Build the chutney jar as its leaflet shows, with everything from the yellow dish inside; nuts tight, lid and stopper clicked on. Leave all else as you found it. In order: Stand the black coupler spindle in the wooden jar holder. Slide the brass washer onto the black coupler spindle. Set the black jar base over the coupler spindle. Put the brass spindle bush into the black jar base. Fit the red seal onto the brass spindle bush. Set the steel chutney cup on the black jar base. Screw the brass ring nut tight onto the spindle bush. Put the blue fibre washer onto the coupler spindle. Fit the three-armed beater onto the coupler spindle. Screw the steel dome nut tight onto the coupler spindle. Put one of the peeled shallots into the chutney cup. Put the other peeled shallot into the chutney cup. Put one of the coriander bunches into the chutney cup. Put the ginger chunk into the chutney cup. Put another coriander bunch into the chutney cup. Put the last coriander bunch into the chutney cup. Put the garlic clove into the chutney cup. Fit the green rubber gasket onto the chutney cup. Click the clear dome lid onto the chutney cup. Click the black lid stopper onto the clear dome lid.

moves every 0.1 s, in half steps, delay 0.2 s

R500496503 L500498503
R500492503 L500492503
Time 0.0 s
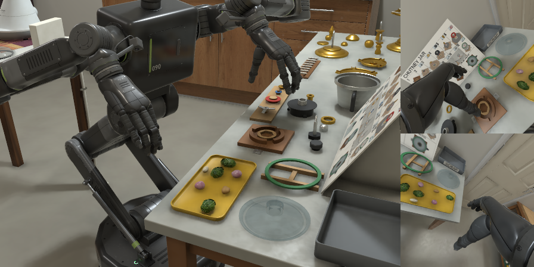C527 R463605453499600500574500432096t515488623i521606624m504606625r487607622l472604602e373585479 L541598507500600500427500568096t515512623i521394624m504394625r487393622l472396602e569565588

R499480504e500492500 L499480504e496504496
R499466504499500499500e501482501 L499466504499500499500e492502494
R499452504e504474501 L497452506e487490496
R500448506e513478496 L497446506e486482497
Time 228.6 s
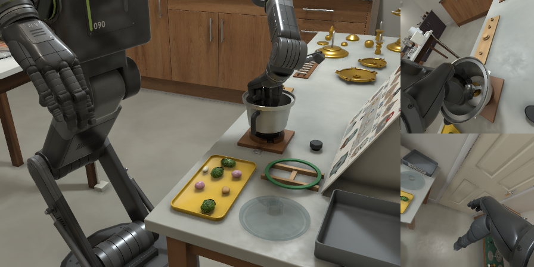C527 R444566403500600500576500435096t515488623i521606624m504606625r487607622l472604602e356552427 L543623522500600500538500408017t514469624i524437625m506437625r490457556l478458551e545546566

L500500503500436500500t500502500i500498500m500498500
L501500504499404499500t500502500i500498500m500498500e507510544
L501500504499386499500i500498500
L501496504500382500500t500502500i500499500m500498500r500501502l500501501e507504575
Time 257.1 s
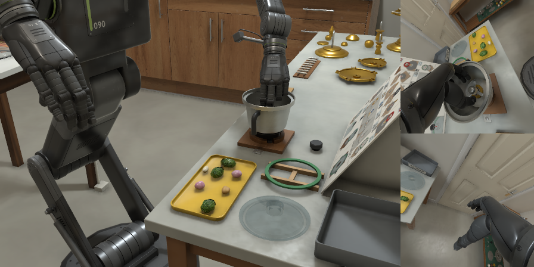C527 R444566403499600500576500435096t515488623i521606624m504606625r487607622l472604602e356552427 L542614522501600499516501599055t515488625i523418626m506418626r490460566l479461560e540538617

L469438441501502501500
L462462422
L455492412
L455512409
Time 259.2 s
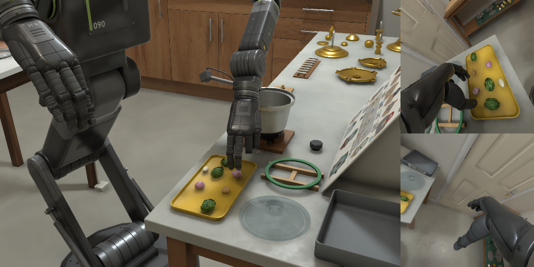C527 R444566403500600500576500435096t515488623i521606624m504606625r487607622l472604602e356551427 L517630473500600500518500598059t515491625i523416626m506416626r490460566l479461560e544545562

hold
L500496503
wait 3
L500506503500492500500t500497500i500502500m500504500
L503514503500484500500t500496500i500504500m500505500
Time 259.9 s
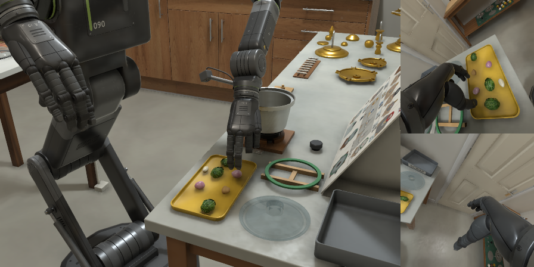C527 R444566403500600500576500435096t515488623i521606624m504606625r487607622l472604602e356551427 L517630473500600500518500598059t515491625i523416626m506416626r490460566l479461560e544545562

L503528503500478500500m500505500
L503534500500474500500t500496500i500504500m500505500
L501538501500482500500t500496500i500505500m500505500e494538497
L501534501499492499500t500496500i500506500m500505500
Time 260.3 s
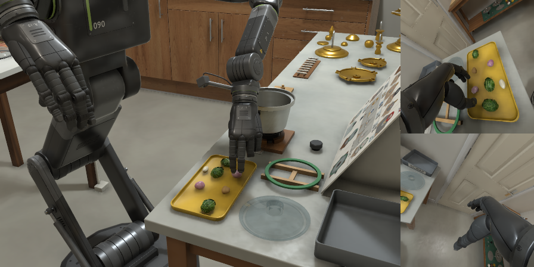C527 R444566403500600500576500435096t515488623i521606624m504606625r487607622l472604602e356551427 L518635473500600500504500600051t515487625i523420626m506422626r490460566l479461560e544552563

L501526501t500496500i500506500m500505500
L499516501t500496500i500507500m500506500
L500506503t500495500i500507500m500506500
Lt500495500i500507500m500506500
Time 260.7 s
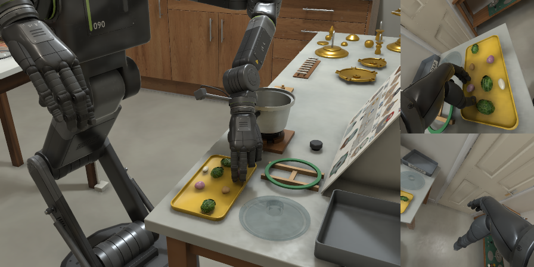C527 R444566403500600500576500435096t515488623i521606624m504606625r487607622l472604602e356552427 L518641472500600500500500600039t515482625i523427626m506429626r490460566l479461560e543556562

Lt500495500i500507500m500506500
Lt500494500i500507500m500506500
Lt500494500i500507500m500506500
Lt500494499i500507499m500506499
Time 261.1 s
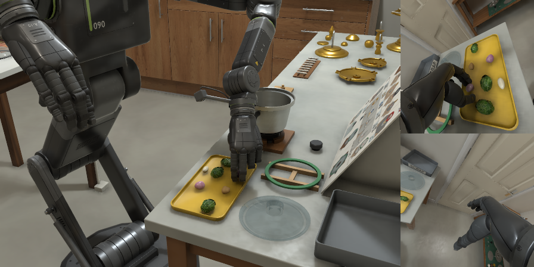C527 R444566403500600500576500435096t515488623i521606624m504606625r487607622l472604602e356552427 L518641472500600500500500600025t515476625i524436626m506436626r490460566l479461560e543557562

Lt500494499i500507499m500506499
Lt500499500i500502500m500505500
Lt500499500m501500500
Lt500494499i499503499m500501499
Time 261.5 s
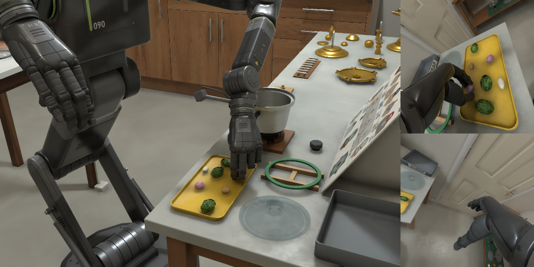C527 R444566403500600500576500435096t515488623i521606624m504606625r487607622l472604602e356552427 L518641472500600500500500600016t515473625i524441626m506442625r490460566l479461560e543557562

Lt501489497i499505498m500502498r500500497l500500498
Ll501500497
Lt501490498i499506498m500504499r500500497
Lr500500497l501499497
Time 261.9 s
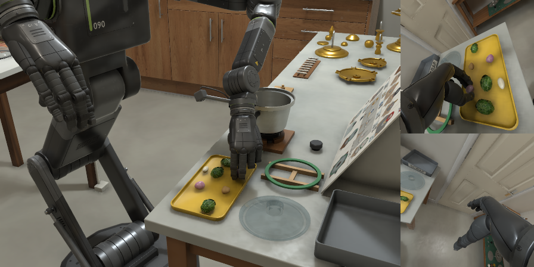C527 R444566403500600500576500435096t515488623i521606624m504606625r487607622l472604602e356552427 L518641473500600500500500600015t515471624i524441626m506442625r490460564l479461558e543557562

Li499507498r500500497
L500490503i499506498l500500498
L500476503r500500497l500500498
L506450508
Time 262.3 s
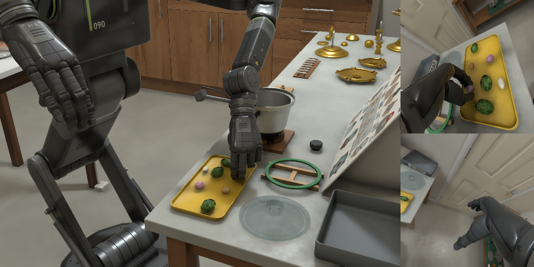C527 R444566403500600500576500435096t515488623i521606624m504606625r487607622l472604602e356552427 L518641473500600500500500600015t515472625i524442626m506442625r490460561l479460555e543556562

L511422520500498500500
L521406538500496500500t502489497r500499498l500499498e517434545
L528406554500496500500e517428565
L535410566500496500500t502488497i499506498m500505498e511432574
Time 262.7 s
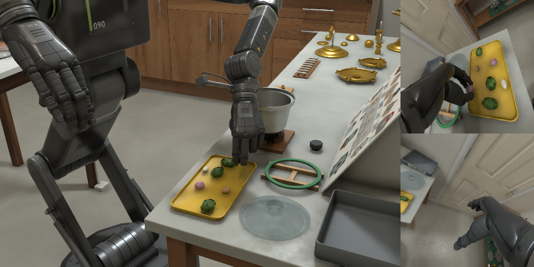C527 R444566403500600500576500435096t515488623i521606624m504606625r487607622l472604602e356552427 L520627476500600500499500600015t515472625i524442626m506442625r491460558l479460553e546547568

L538416572501496501500t502487497i499507498r499499499l500499499
L542420579501496501500
L545430582501496501500i498507498r499499499
L548440588501496501500r500499499
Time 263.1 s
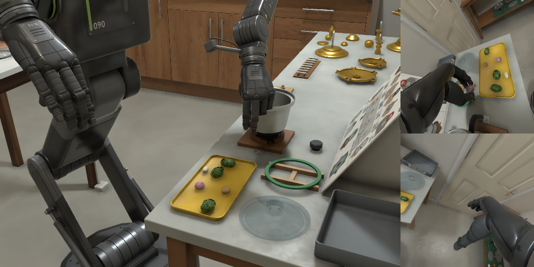C527 R444566403500600500576500435096t515488623i521606624m504606625r487607622l472604602e356552427 L528610490500600500496500600014t515471625i525442626m507443625r490458557l478458551e547535586

L551450593501496501500
L554466596500496500500e473496606
L554488596500496500500e469506596
L547520586501496501500
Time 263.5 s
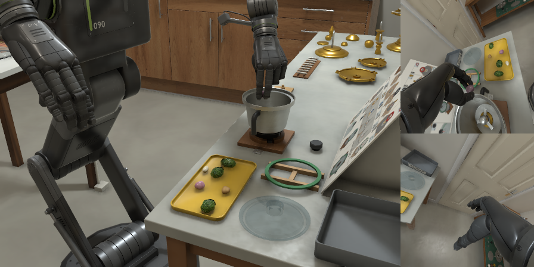C527 R444566403500600500576500435096t515488623i521606624m504606625r487607622l472604602e356551427 L538600508500600499493501600014t515471625i524442626m507443625r490458556l478458551e543532608

L537554568501496501500
L528572545501496499500
L516576524
L507560510500498500500
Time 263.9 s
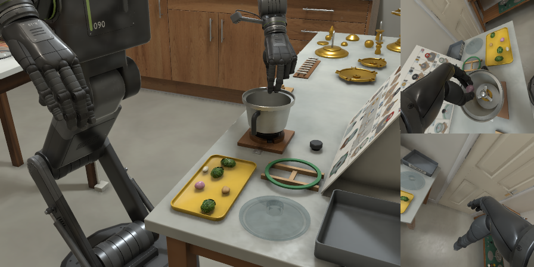C527 R444566403500600499576500435096t515488623i521606624m504606625r487607622l472604602e356552427 L546609522500600500490500600014t515471625i524442626m507443625r490458556l478458551e539536620

L500542503
L499520501
hold
L500500500t503486496m499506497r500499500
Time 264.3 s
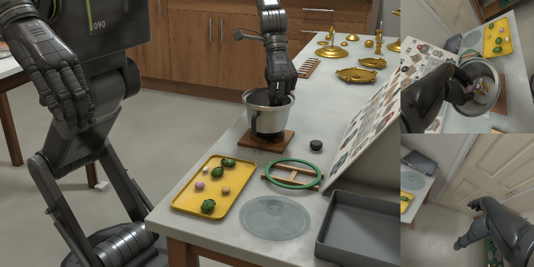C527 R444566403500600500576500435096t515488623i521606624m504606625r487607622l472604602e356552427 L547618523500600500489500599014t515471625i524442626m507443625r490458556l478458551e539539619

hold
hold
hold
hold
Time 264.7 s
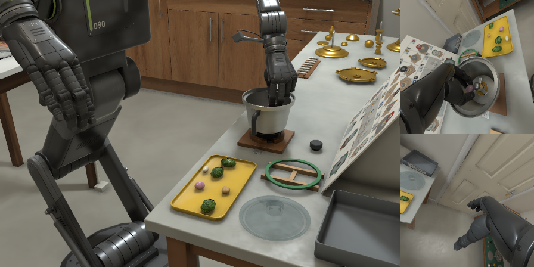C527 R444566403500600500576500435096t515488623i521606624m504606625r487607622l472604602e356552427 L547618523500600500489500599014t516471625i524442626m506443625r490457556l478458551e539539619

hold
L500500500
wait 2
L500498500t501487496m500505498
hold
Lt500490497i499506498m500503498
L500500500t500497499i500502499m500501499
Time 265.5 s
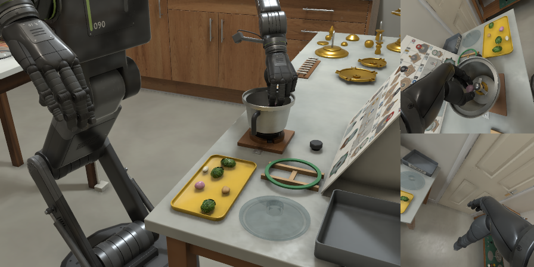C527 R444566403500600500576500435096t515488623i521606624m504606625r487607622l472604602e356552427 L547618523500600500489500599014t516471625i524442626m506443625r490457556l478458551e540539619

Lt501500500i500499500m500499500
Lt501501500i500498500m500499500
L500496503t501501500i500498500m500498500
L499484501t500502500i500498500m500498500
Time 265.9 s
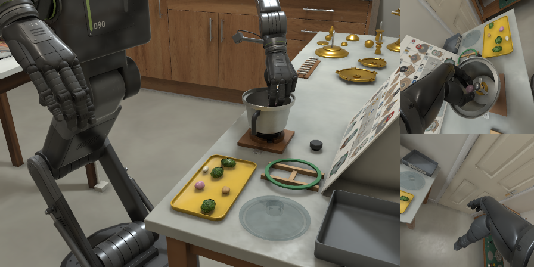C527 R444566403500600500576500435096t515488623i521606624m504606625r487607622l472604602e356552427 L547619523500600500489500599017t516473625i524440626m506442625r490457556l478458551e540540619

L499466499500498500500t500505500i499493500m500492500r500501501l500501501e500484503
L492444489500494500500t499506500i499490500m500490501r500500503l500500503
L479432476500490500500t499503500r500501504l500501503
L459438453500486500500t499499500i500496499m500496500r500501503l501502506
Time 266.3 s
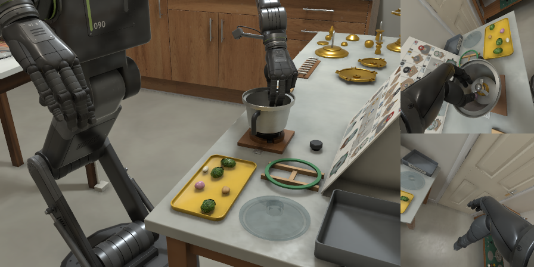C527 R444566403499600500576500435096t515488623i521606624m504606625r487607622l472604602e356552427 L546613522500600500487500599028t516477625i524434626m506435625r490458557l478459552e539537619

L442454434500484500500r500503504
L432474421500484500500r500502504l500500503
L431492417500484500500r500502503l500500502e530490397
L429508415500484500500r500500502e527498383
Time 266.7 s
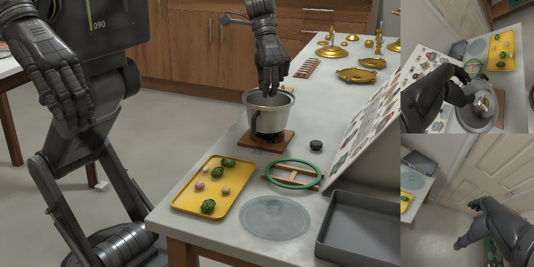C527 R444566403500600499576500435096t515488623i521606624m504606625r487607622l472604602e356552427 L536603510500600500477500597031t515477625i524430625m506431625r490460563l479461558e543534609

L429516418500484500500r500500502e520508378
Re500498500 L428522419500484500500l500500501
L431528422500484500500
L432530421499484501500r500499501
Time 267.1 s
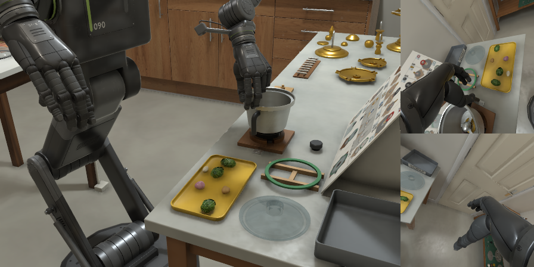C527 R444566403499600500576500435096t515488623i521606624m504606625r487607622l472604602e356552427 L521606493500600501467499594031t515476625i524430625m506431625r490460565l478461559e547535584

L432538424499484501500
L434540425500484500500
L435544426499484499500e462542385
L438552432499484499500e456546397
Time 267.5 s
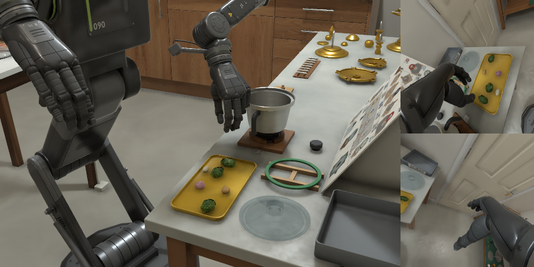C527 R444566403499600500576500435096t515488623i521606624m504606625r487607622l472604602e356552427 L508613477500600501456499590031t515476625i524430625m506431625r490460566l478461560e544543560

L445554439499484499500e452546409
L456552453500488500500
L472544469499492501500
L487534487497494500500
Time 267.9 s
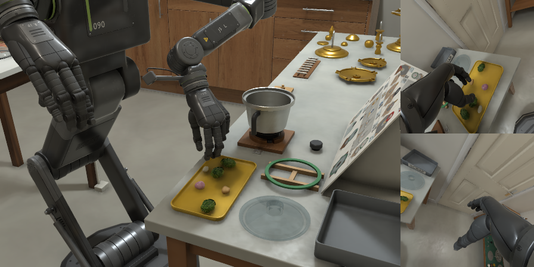C527 R444566403500600500576500435096t515488623i521606624m504606625r487607622l472604602e356552427 L496624464500600501447499585031t515476625i524430625m506431625r490460566l478461560e535552541

L496524499
L500512503
L500504503500500500500
hold
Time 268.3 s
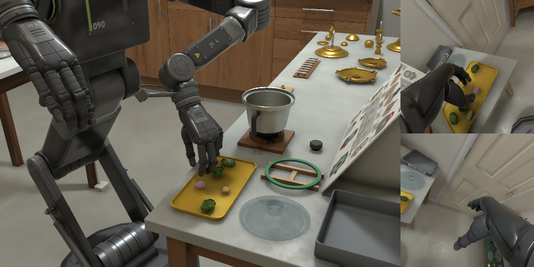C527 R444566403500600500576500435096t515488623i521606624m504606625r487607622l472604602e356552427 L495630462500600500445500583031t515476625i524430625m506431625r490460566l478461560e532556539

hold
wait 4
L501496504
hold
hold
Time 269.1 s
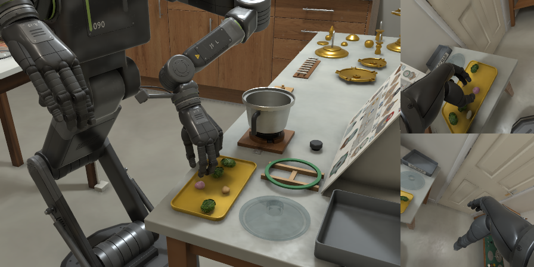C527 R444566403500600500576500435096t515488623i521606624m504606625r487607622l472604602e356552427 L495630462500600500445500583031t515476625i524430625m506431625r490460566l478461560e532556539

hold
L501506501
L501516501
L501530501
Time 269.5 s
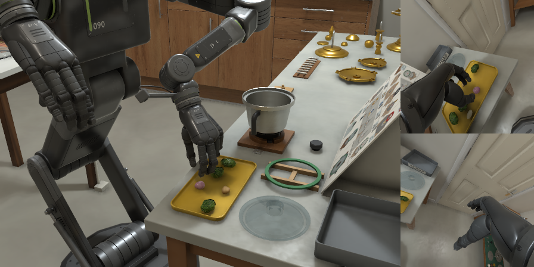C527 R444566403500600500576500435096t515488623i521606624m504606625r487607622l472604602e356552427 L495630462500600500445500583031t515476625i524430625m506431625r490460566l478461560e532557539

L500538500e492518494
L499540501
L499532501
L500522503
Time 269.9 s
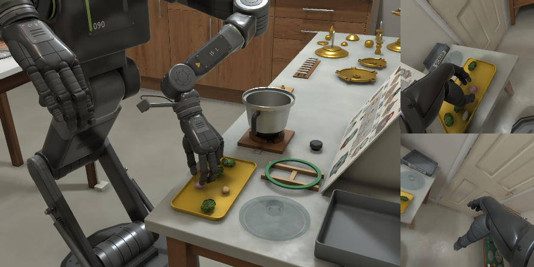C527 R444566403500600500576500435096t515488623i521606624m504606625r487607622l472604602e356552427 L495637462500600500445500583031t515476625i524430625m506431625r490460566l478461560e531560538

L500512503
L500504503
hold
hold
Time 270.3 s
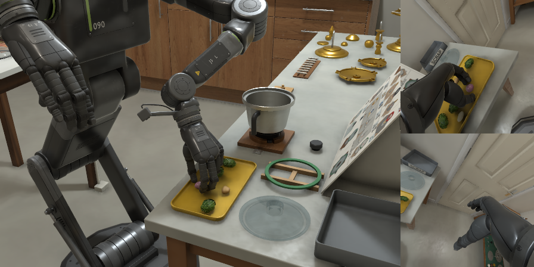C527 R444566403500600500576500435096t515488623i521606624m504606625r487607622l472604602e356552427 L495641462500600500445500583031t515476625i524430625m506431625r490460566l478461560e530563538

hold
Lt500494500i500504500m500504500
hold
Lm500504500
Lt500495500i500504500m500505500
Lt500496500
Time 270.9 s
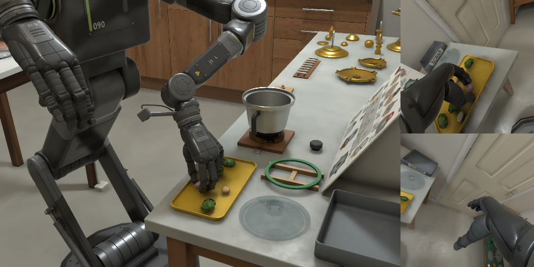C527 R444566403500600500576500435096t515488623i521606624m504606625r487607622l472604602e356552427 L495641462500600500445500583023t515471625i524433625m506434625r490460566l478461560e530563538

Lt500495500i500504500m500505500
Lt500500499i500502500m500499500
Lt500495498i500501500m500502499
Lt500490497i499502499m500504498r500500497l501500498
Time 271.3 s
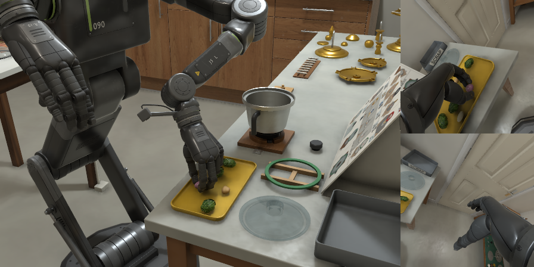C527 R444566403500600500576500435096t515488623i521606624m504606625r487607622l472604602e356552427 L495641462500600500445500583017t515469625i524436625m506438626r490460566l478461560e530563538

Lt501487497i499504499m499506498
Li499505498l501500497
Lt501490497r500500497
Li499506498l501500498
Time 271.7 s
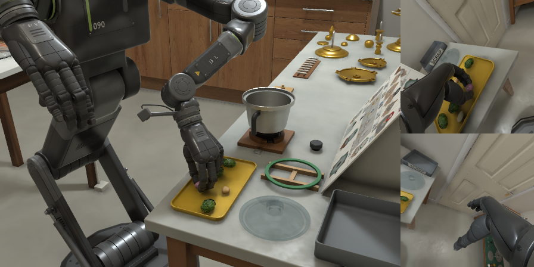C527 R444566403500600500576500435096t515488623i521606624m504606625r487607622l472604602e356552427 L495641462500600500445500583015t515467624i523436625m506437625r490460564l479461558e530563538

Lr500500497l500500498
Lr500500497l500500498
hold
L500486503r500499497l500499498
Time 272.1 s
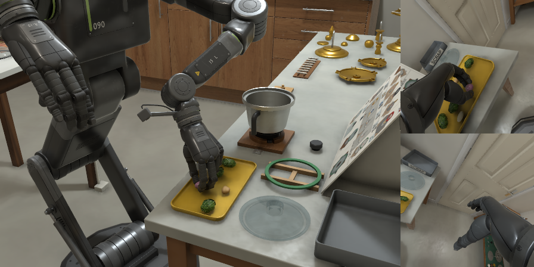C527 R444566403500600500576500435096t515488623i521606624m504606625r487607622l472604602e356552427 L495641462500600500445500583015t515467624i523436625m506438625r491460560l479460555e530563538

L504470507
L517448523
L531434542r499499498l500499498e535448535
L544426558
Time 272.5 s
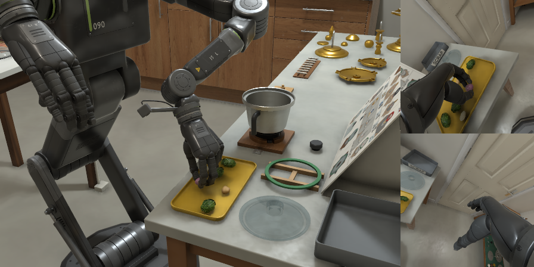C527 R444566403500600500576500435096t515488623i521606624m504606625r487607622l472604602e356552427 L496636463500600500445500583015t515467624i523436625m506438625r491459558l479460553e532560540

L548428565
L552430569
L555432575r500498500e538446589
L557436576e531446593
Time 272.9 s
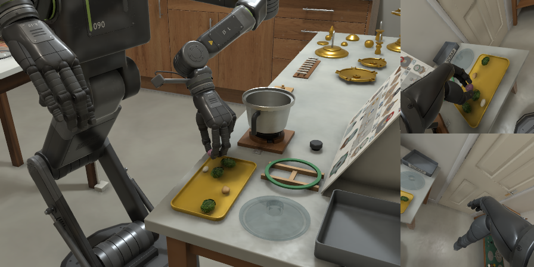C527 R444566403500600500576500435096t515488623i521606624m504606625r487607622l472604602e356552427 L506621476500600500445500583015t515467624i523436625m506438625r490458556l478459551e542549554

L557438576e525450602
L558444578e517460607
L559446579e510462615
L561456583e501470620
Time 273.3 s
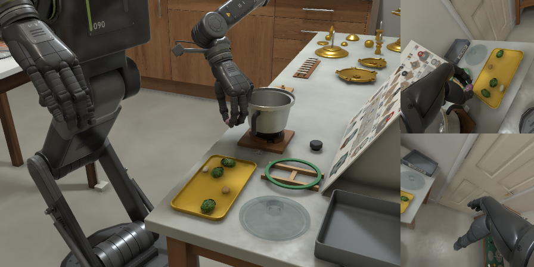C527 R444566403500600500576500435096t515488623i521606624m504606625r487607622l472604602e356552427 L516610489500600500445500583015t515467624i523436625m506438625r490457556l478459551e546541569

L562462585e493478620
L564480583e482488617
L564498583
L554530574
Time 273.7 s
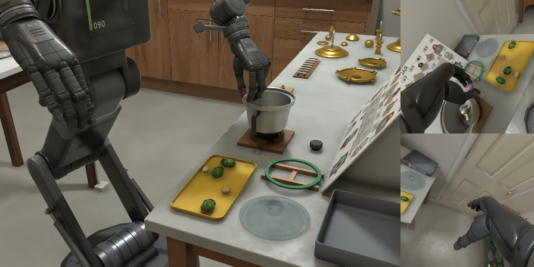C527 R444566403500600500576500435096t515488623i521606624m504606625r487607622l472604602e355551427 L530602507500600500445500583015t515467624i523436625m506438625r490457556l478459551e546534600

L542552557
L525566534
L513564516
L506548506
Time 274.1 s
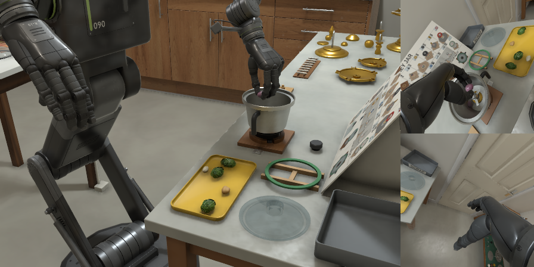C527 R444566403500600499576500435096t515488623i521606624m504606625r487607622l472604602e356551427 L538611519500600500445500583015t515467624i523436625m506438625r490457556l478459551e542539614

L501530501
L500512500
hold
hold
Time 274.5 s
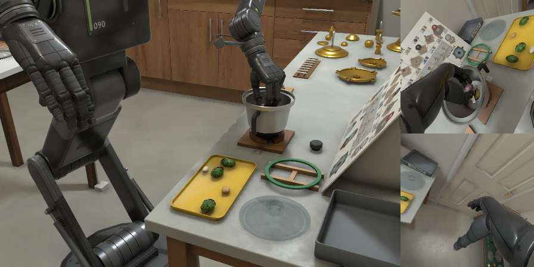C527 R444566403500600500576500435096t515488623i521606624m504606625r487607622l472604602e356551427 L539618520500600500445500583015t515467624i523436625m506438625r490457556l478459551e542542613

Lm501506497
hold
hold
L500500500
hold
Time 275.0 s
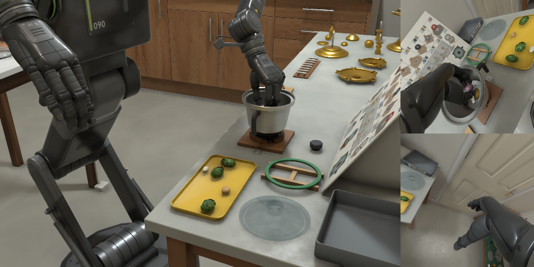C527 R444566403500600500576500435096t515488623i521606624m504606625r487607622l472604602e356551427 L539618520500600500445500583015t515467624i523436625m507438625r490457556l478459551e542542613

hold
L500498500
hold
Lt500492498i500504499m499504499
L500500500t500497500i500501500m500501500
Lt500501500i500499500m500499500
Lt500501500i500498500
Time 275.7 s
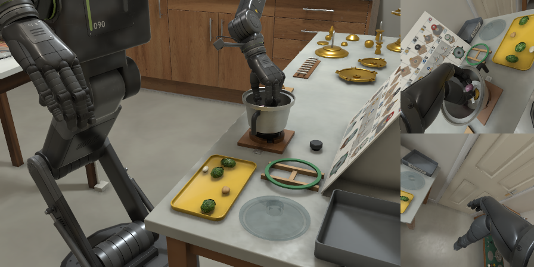C527 R444566403500600500576500435096t515488623i521606624m504606625r487607622l472604602e356551427 L539618520500600500445500583015t515467624i524437625m506438625r490457556l478459551e542543613

L501496501t500502500i500498500m500498500
L501482501t500502500i500497500m500498500
L501464501500498500500t500507500i500494500m500494500r500501501l500501501e499478504
L499440501500496500500t500512500i500489500m500489500r500500503l501502503
